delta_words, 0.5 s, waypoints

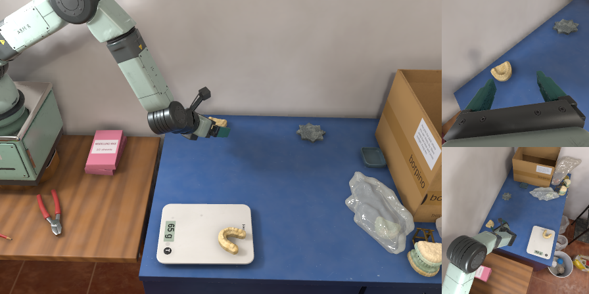R -13 741 914, 48 61 63, 80 0 -61, 87. Camera 809, 1 67 74, 100 -2 0

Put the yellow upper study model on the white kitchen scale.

R left 6 down 6 away 62 ccw 4
